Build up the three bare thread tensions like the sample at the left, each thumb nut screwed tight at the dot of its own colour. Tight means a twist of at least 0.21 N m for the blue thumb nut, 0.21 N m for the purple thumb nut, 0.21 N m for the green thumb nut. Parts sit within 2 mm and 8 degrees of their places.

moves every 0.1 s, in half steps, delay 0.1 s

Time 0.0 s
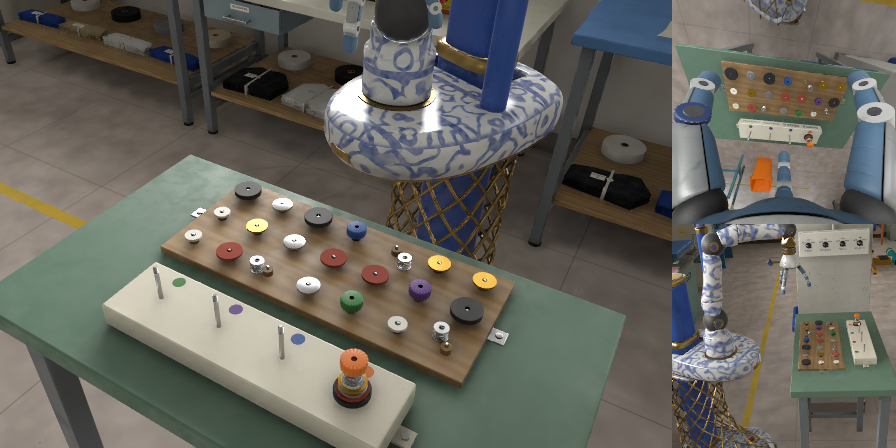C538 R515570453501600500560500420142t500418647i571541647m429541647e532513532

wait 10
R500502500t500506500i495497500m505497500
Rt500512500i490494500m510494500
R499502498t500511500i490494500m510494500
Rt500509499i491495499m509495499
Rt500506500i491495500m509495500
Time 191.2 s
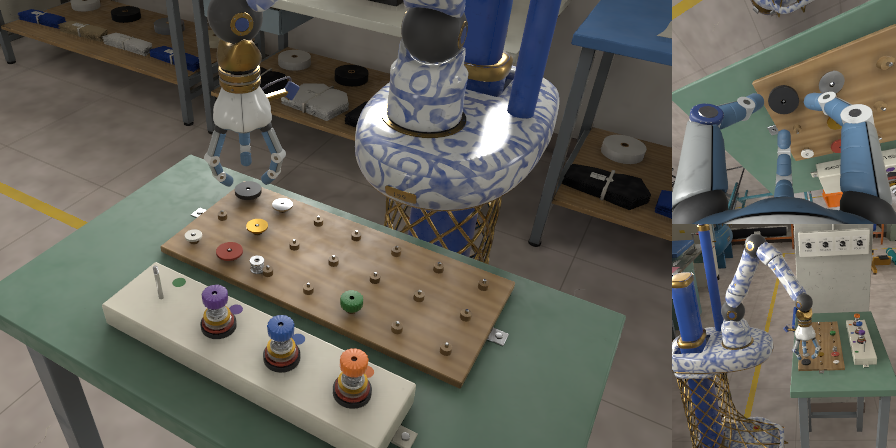C538 R469636462500600500515500401053t500466646i530517647m471517646e524520487

R500518500
R500520500
R502516499
R499512498t500502500i497498499m502499500
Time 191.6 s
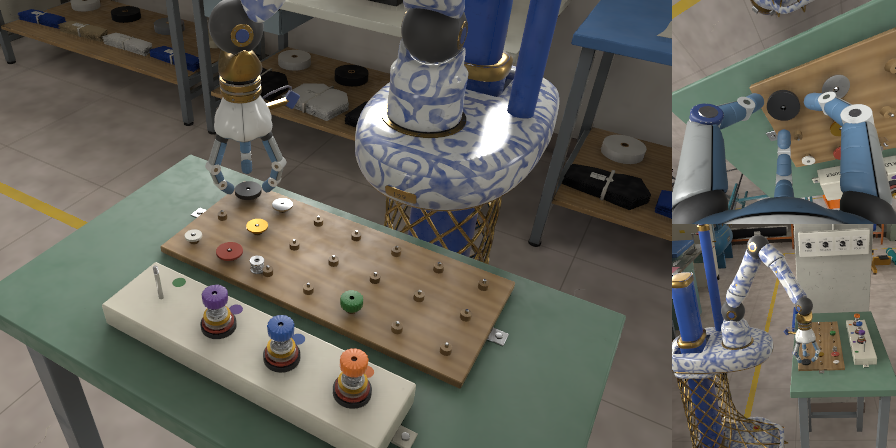C538 R469640462500600500515500401053t500466646i530517647m471517646e523521485

R500508500i496497499m503498500
R500506500t500507498i490494497m509494497
Rt500501500i498499500m502499500
Ri502501501m498501501
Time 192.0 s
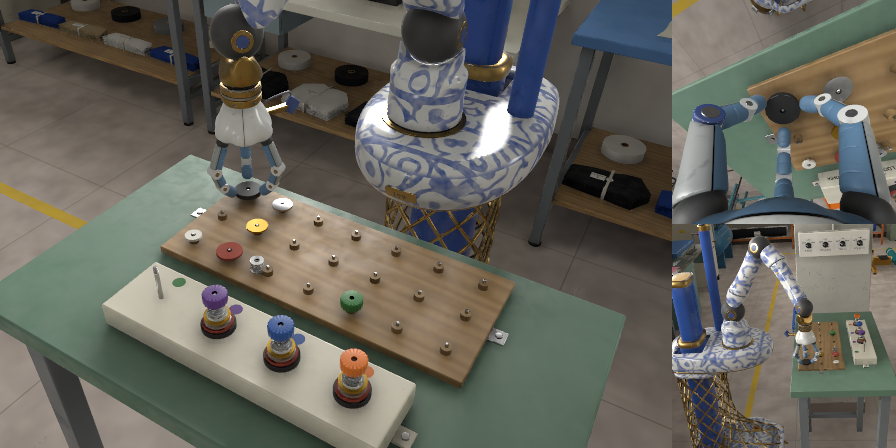C538 R469642462500600500515500401041t500470645i524513645m476514645e522522484

Rt500500501i500500501m499500501
Rt500504501i497498501m503498501
hold
Rt500505500i496498500m504498500
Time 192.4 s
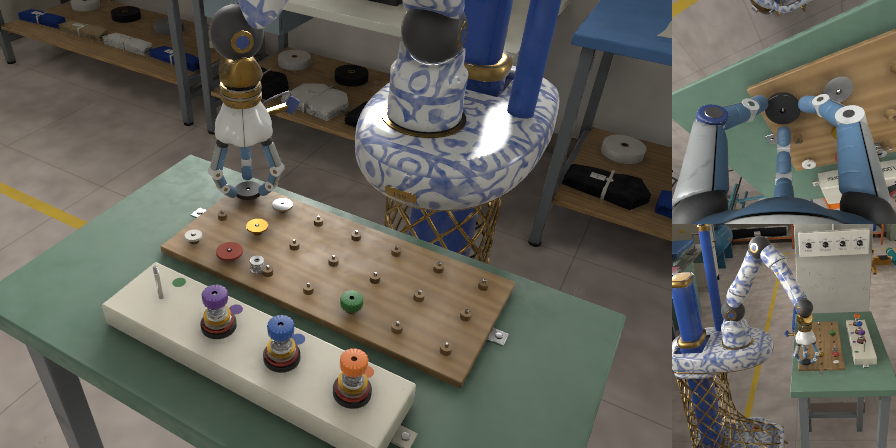C538 R469642462500600500515500401040t500471647i523513647m476514647e522522484

Rt500506500i495497500m505497500
Rt500506500i495497500m505497500
Rt500505500i499500500m505498500
Rt500506500m505497500
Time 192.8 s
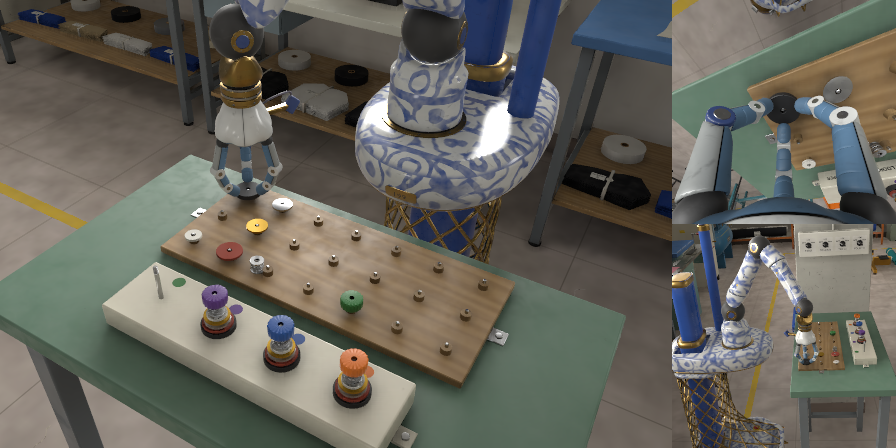C538 R469641462500600500515500401029t500478647i520511647m480511647e522522484

Rt500503499i496498498m504498498
Rt500508496i488493495m511493494
Rt500514493i481489491m518489490
Rt500516492i479488488m521488488
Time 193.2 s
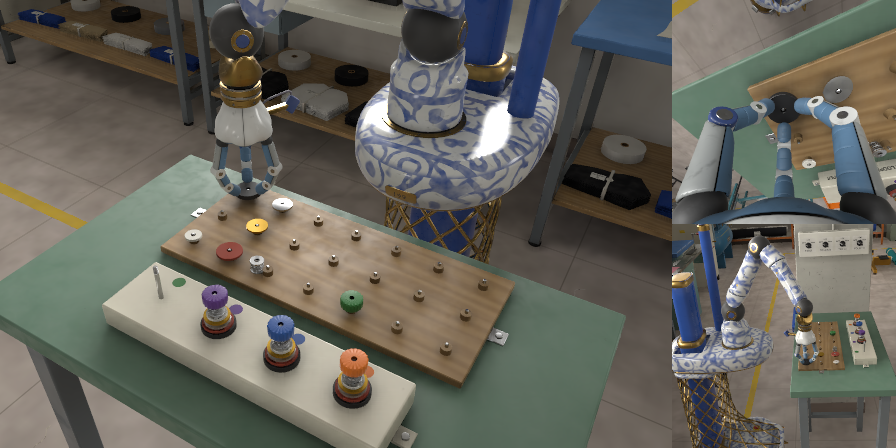C538 R469641462500600500515500401028t500479647i520511647m481511647e522522484

hold
hold
R500488500
R500472496
R494452478
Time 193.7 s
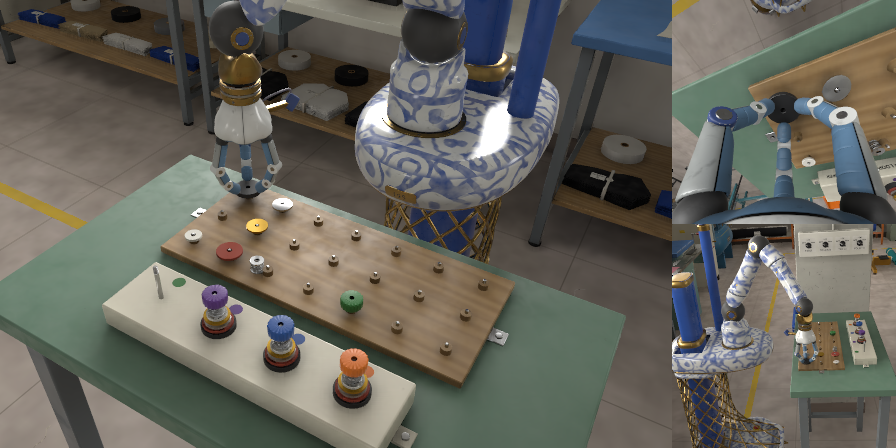C538 R469640462500600500515500401028t500479647i519511647m481511647e522521485

R487440458
R479444437
R473456420
R471468410
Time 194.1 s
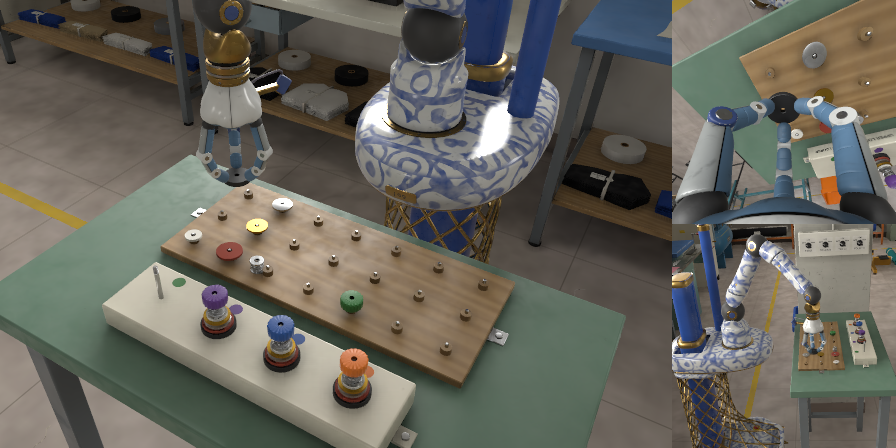C538 R465628451500600500515500401028t500479647i519511647m481511647e525520485

R469474406
R469478406
R472482407e480542443
R471484405
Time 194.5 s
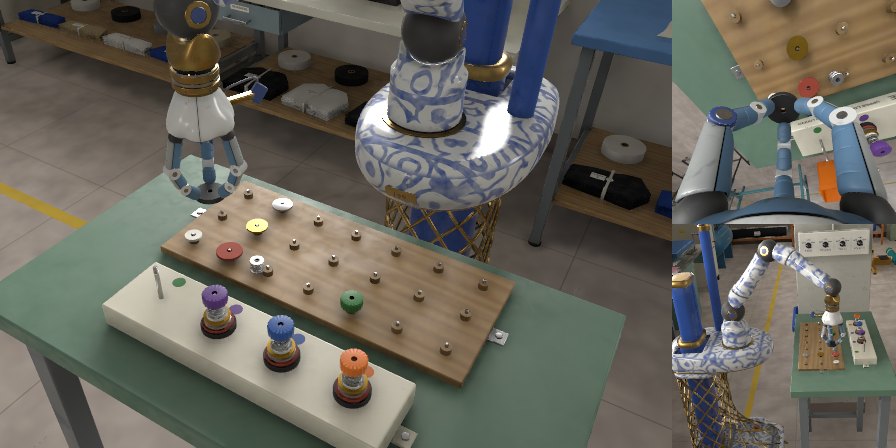C538 R459622431500600501515501401028t500479647i519511647m481511647e521527474

R470486404
R469492406
R470496408
R472502418
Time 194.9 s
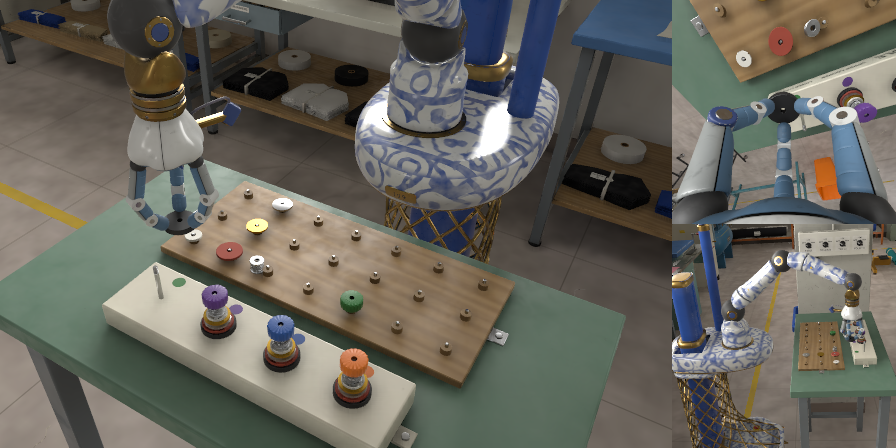C538 R453619410501600501515501401028t500479647i519511647m481511647e514539462

R476508432
R484510457
R491512476
hold
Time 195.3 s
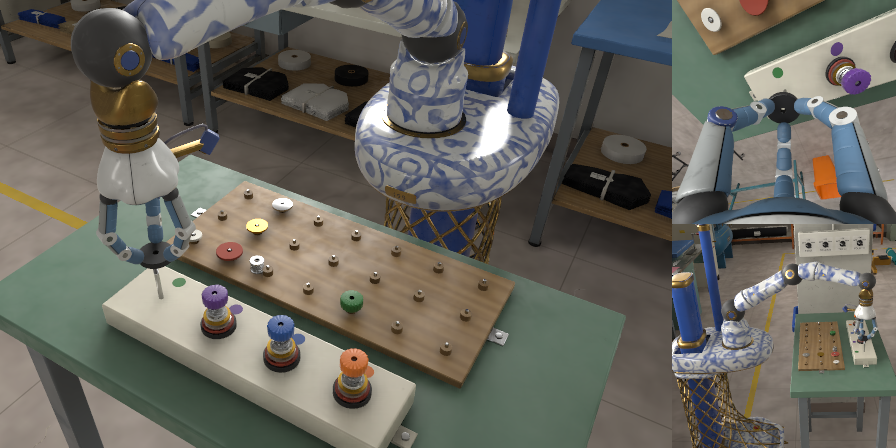C538 R449621397501600501515501401028t500479647i519511647m481511647e506554454

R499502498
hold
hold
R500500500
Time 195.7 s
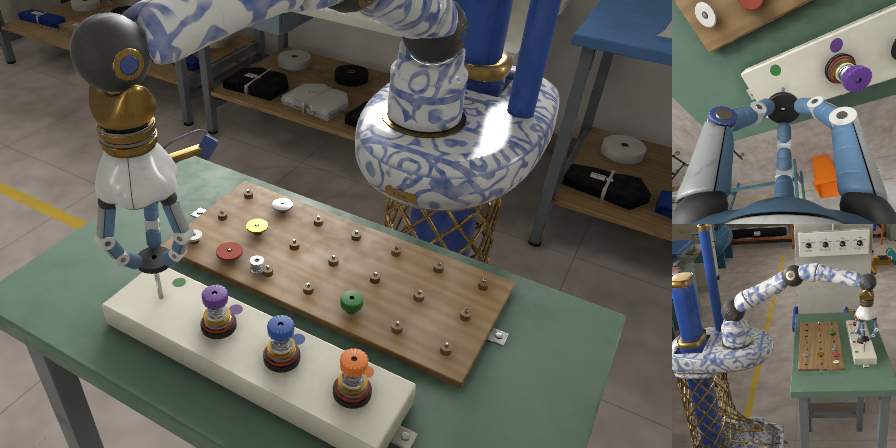C538 R448622396500600500515500401028t500479647i519511647m481511647e505555454

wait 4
R498504501
R498506501
R498510501
R500512500
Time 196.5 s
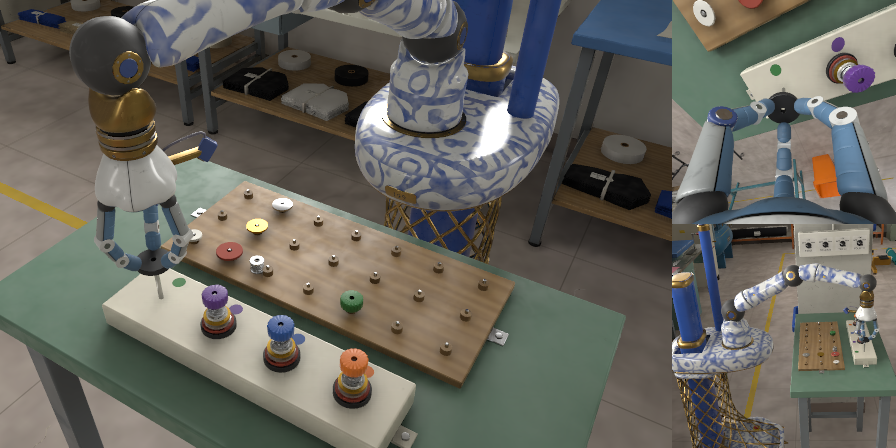C538 R448623396500600500515500401028t500479647i519511647m481511647e505555454

R500520500
R500528500
R500538500
R500544500
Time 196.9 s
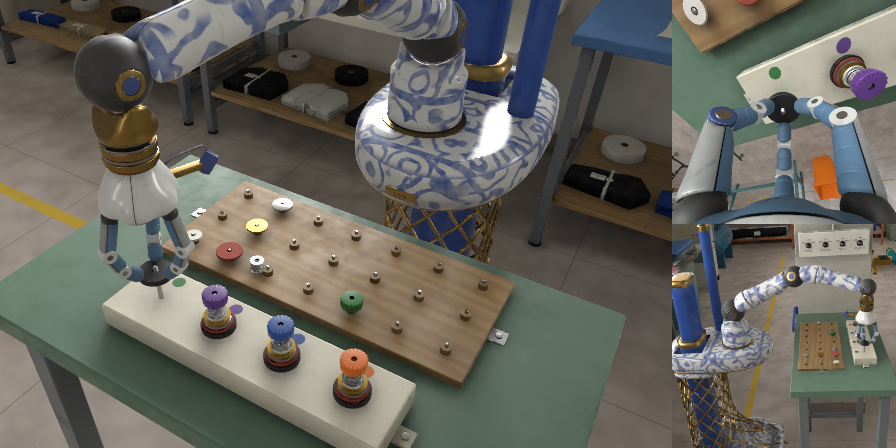C538 R448628396500600500515500401028t500479647i519511647m481511647e505556453

R500540500
R500532500
R500520500
R500510500i479488489m520488489
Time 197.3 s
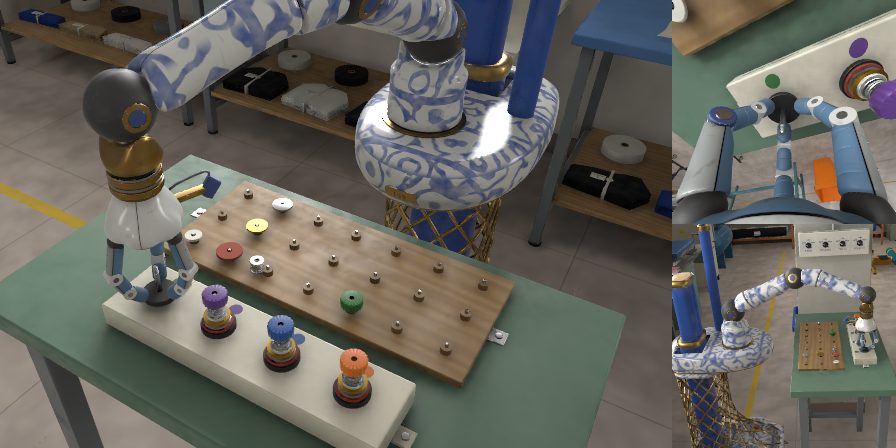C538 R448636396500600500515500401028t500479647i519511647m481511647e505558452

R500504500t500510495i485492492m514492492
Rt500499498i497499497m502498497
Rt500492499i506504499m494503499
Rt500491500i508505500m493505500
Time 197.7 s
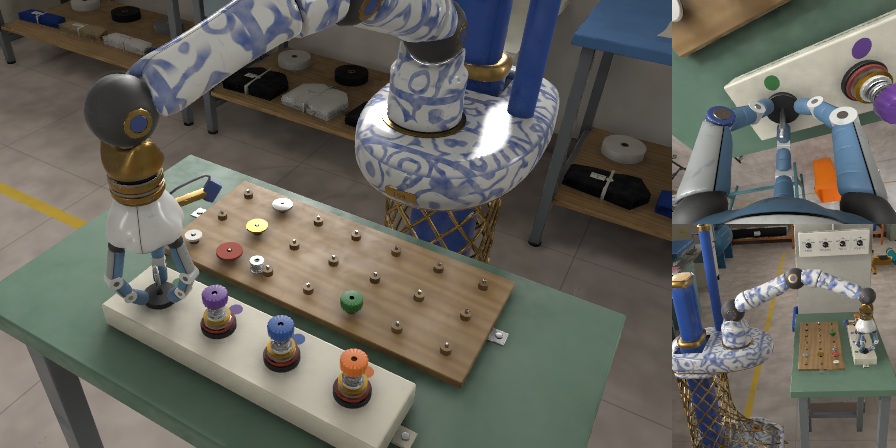C538 R448637396500600500515500401029t500477646i519511646m480511646e505559452

Rm493505501
Rt500497501
Ri501500500m499501500
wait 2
R500486500t500499500i501501500m499500500
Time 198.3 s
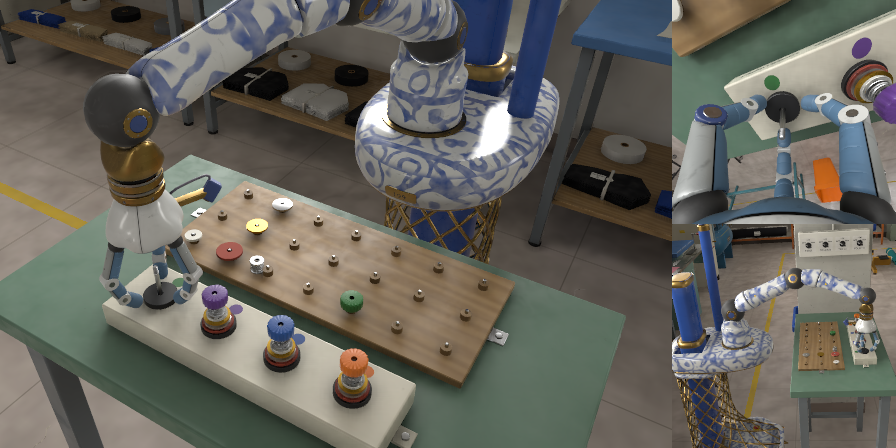C538 R448637396500600500515500401046t500469647i527515646m474516646e505559452

R500470500
R501446502
R503428507501500502500
R516434525501496502500e527450516
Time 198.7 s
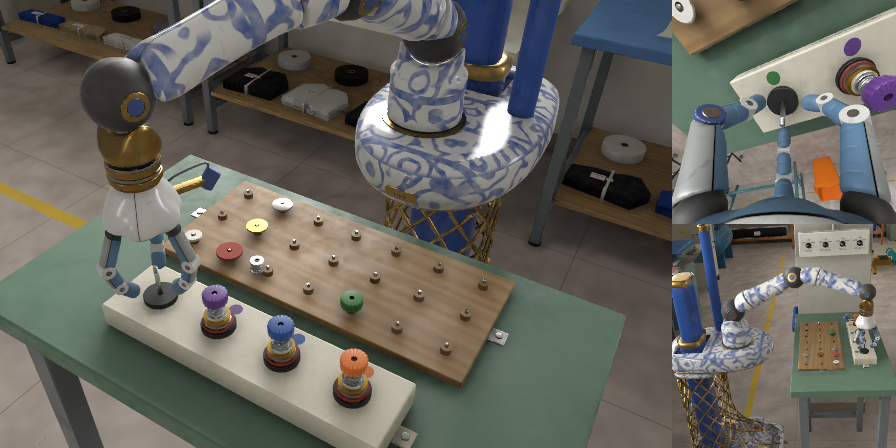C538 R448631396500600500515500401047t500468647i527516646m473516646e505557453

R531452547500488500500e543430526
R544480565499482498500
R552504577502480499500
R553524579502478499500
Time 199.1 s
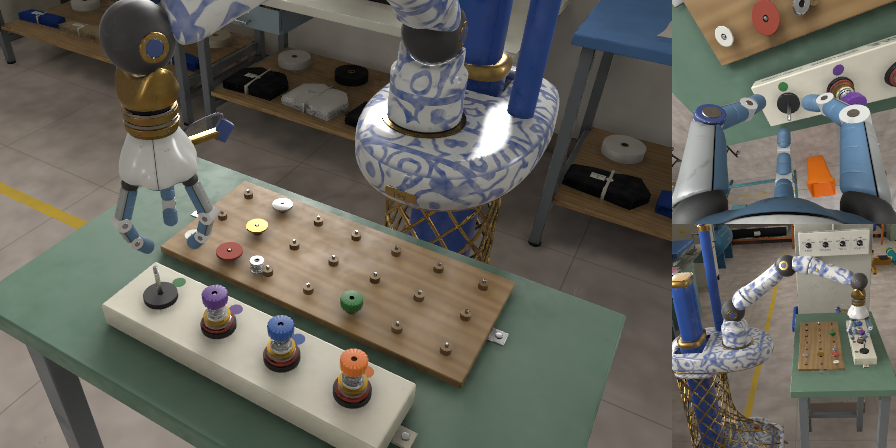C538 R454621406500600499522499403048t500468647i528516646m473516646e513542459

R552538573502476499500
R539548559502476499500
R528552540502478499500
R515542522502484499500
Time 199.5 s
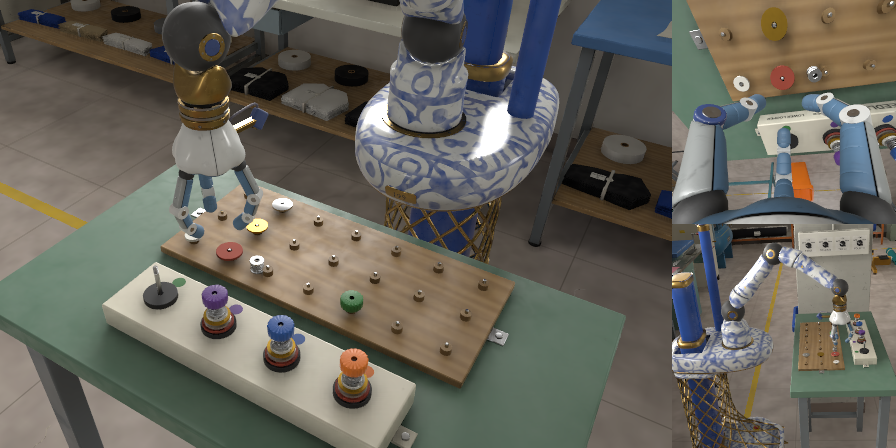C538 R465628421499600499539499408048t500468647i528516646m473516646e521531469

R506526508502490499500
R501512502
R500504500
R500500500500500500500
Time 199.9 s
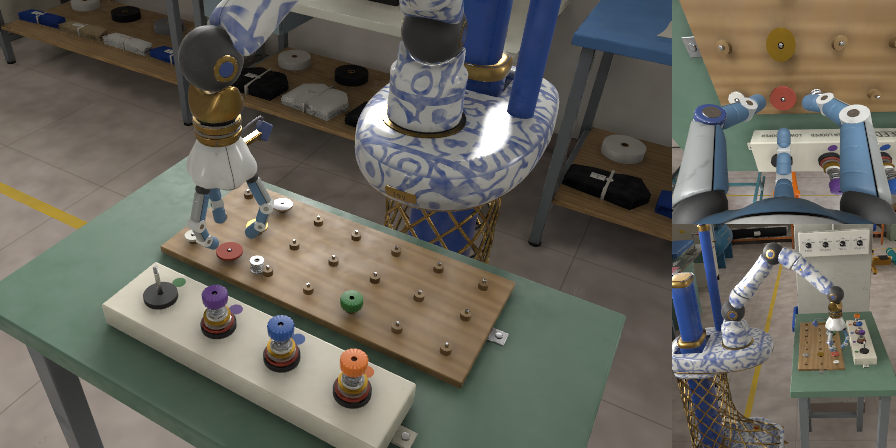C538 R467635424500600500547500412048t500468647i528516646m473516646e520531469

hold
hold
R500510500
R500518500
R500522500
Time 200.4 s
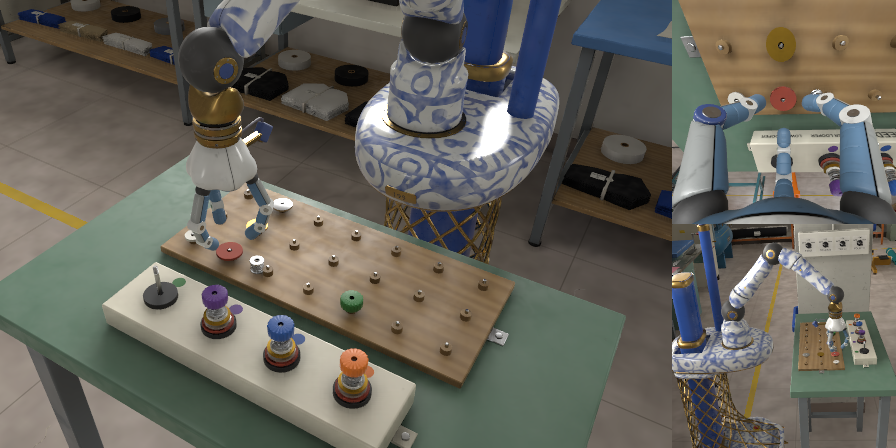C538 R467636424500600500547500412048t500468647i528516646m473516646e520531469

R500524500
R500520500
R500516500t500503500i498499500m502499500
R501510502t500503499i497498499m503498499
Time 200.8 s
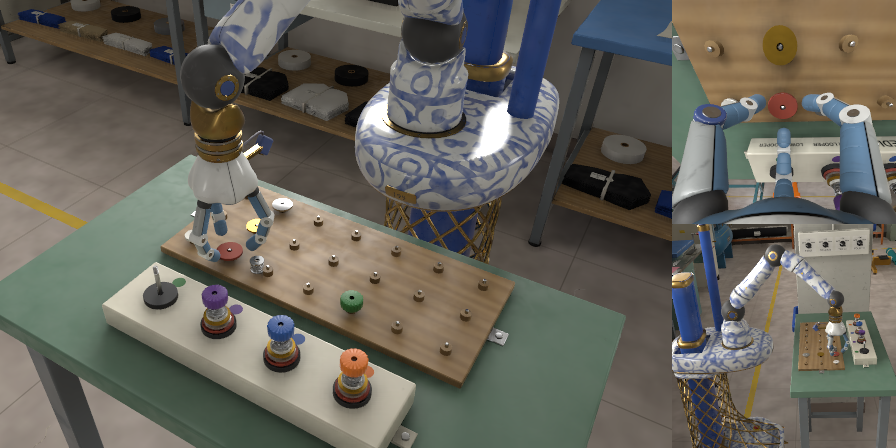C538 R466641424500600500547500412048t500468647i528516646m473516646e519533467

R500506500t500508498i491494497m510495497
Rt500502500i499499500m501499500
Rt500505498i494497498m506497498
Rt500500501i501501502m499501502
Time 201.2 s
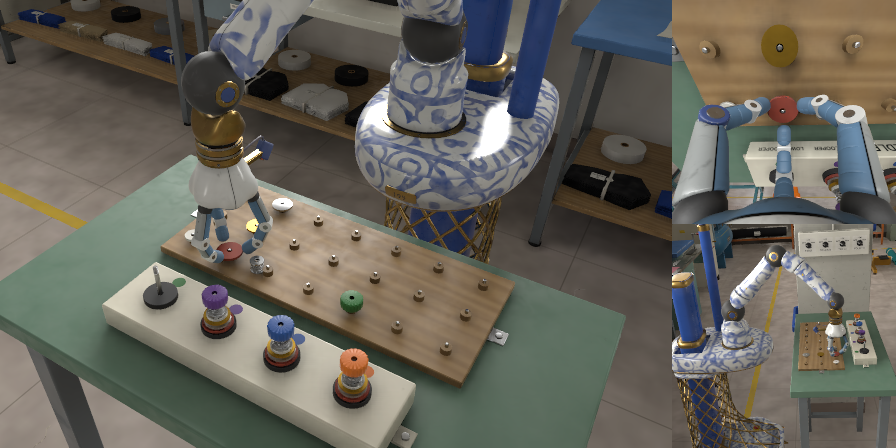C538 R467642424500600500547500412033t500475645i521512645m479512645e518534466

Rt500502501i499499501m502499501
Rt500502502i499499502
Rt500504501i497498501m503498501
Rt500505500i496498500m503498500
Rt500506500i495497500m504498500
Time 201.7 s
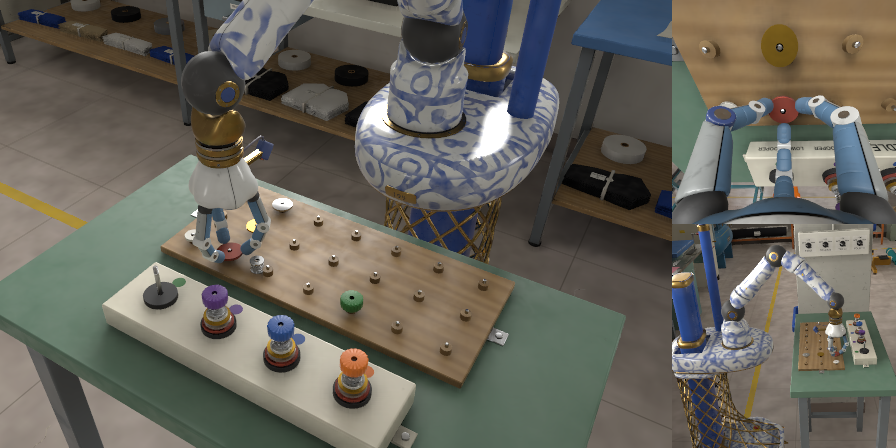C538 R467642424500600500547500412029t500478647i520511647m481511647e518534466

Rt500506500i495497500m505497500
Rt500506500i495497500
Rt500502499i498499499m502499499
Rt500508496i491495495m509495495
R500504500t500513493i484491491m516491491
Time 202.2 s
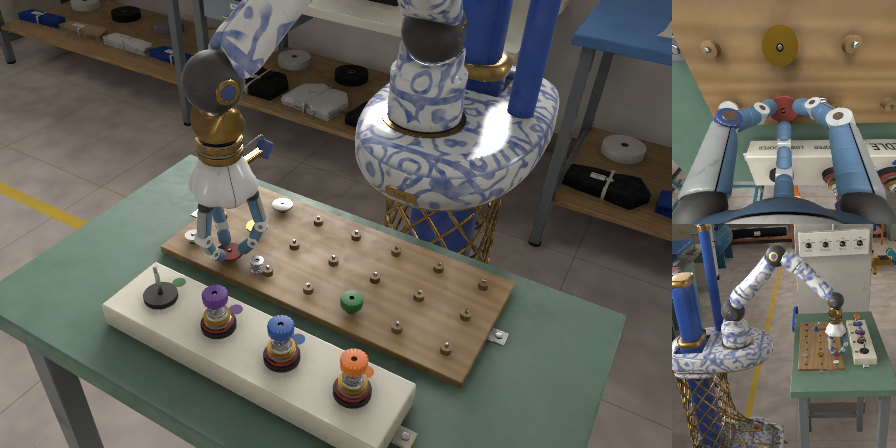C538 R466642424500600500547500412023t500482648i517510648m483510647e518533466

Rt500517491i479488488m520488488
hold
hold
R500488500
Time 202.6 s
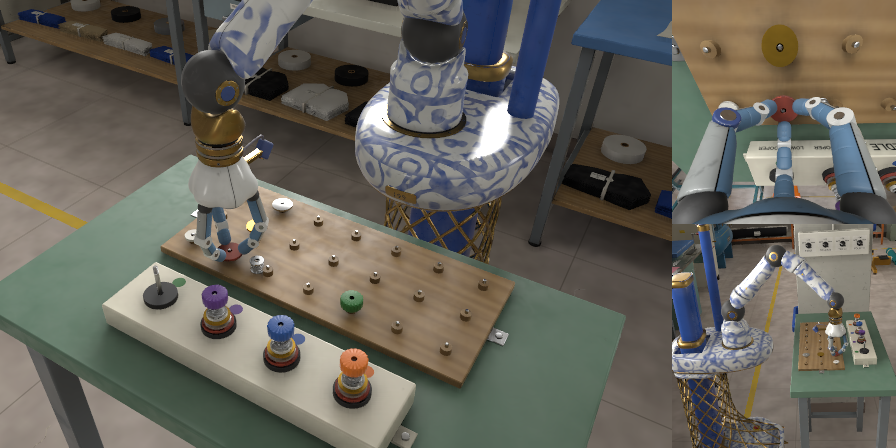C538 R466642424500600500547500412023t500482647i518510647m483511647e518534466

R499470498
R495440494
R488420484e513486509
R475422461
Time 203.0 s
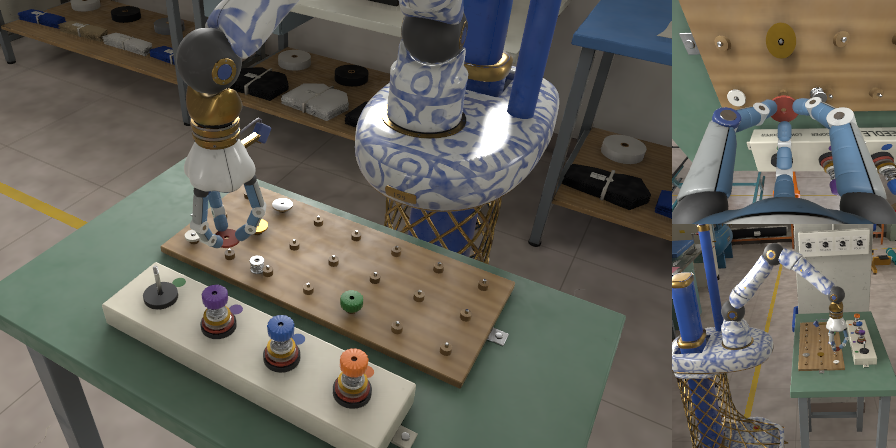C538 R466633423500600500547500412023t500482647i518510647m483511647e519531469

R460436439
R448458423
R444478418
R448496423
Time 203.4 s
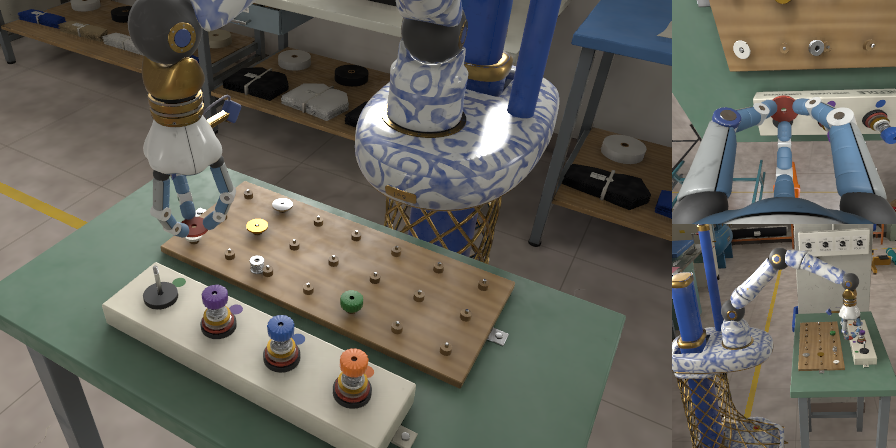C538 R457620409500600500547500412023t500482647i518510647m483511647e516536464

R458508434
R471514456
R484518476
hold
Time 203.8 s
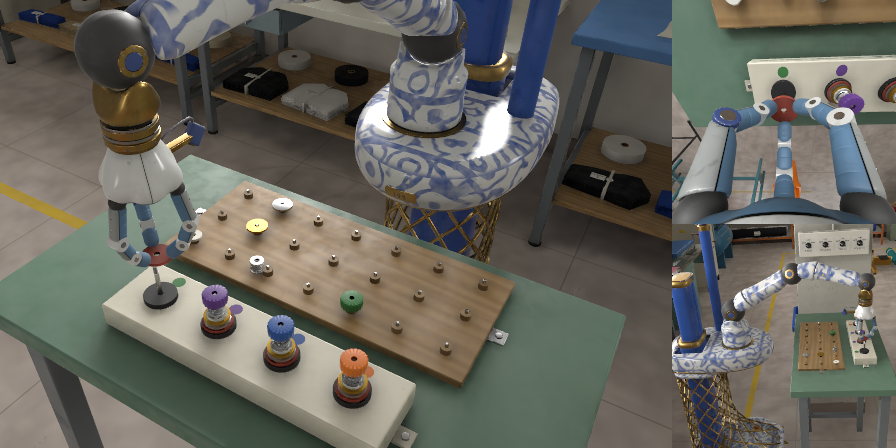C538 R449622397500600501547500412023t500482647i518510647m483511647e506553455

R498504496
hold
hold
hold
R498500501
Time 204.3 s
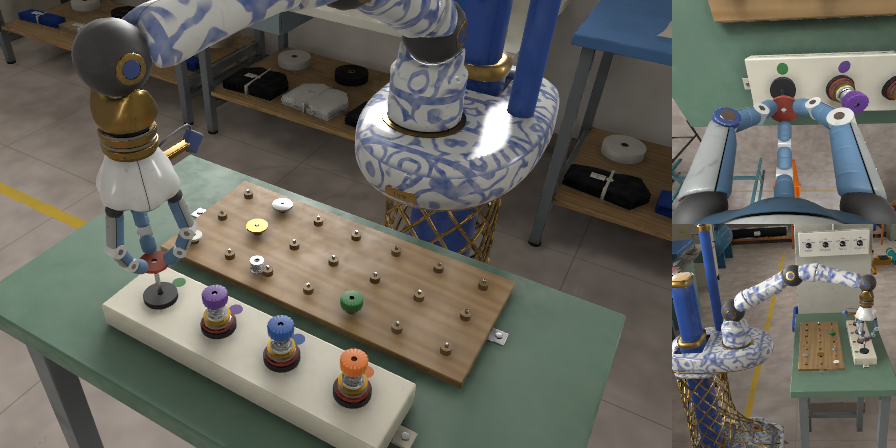C538 R448623396500600500547500412023t500482647i518510647m483511647e505555455

R496500502
R496504502
R498506501
R500508500
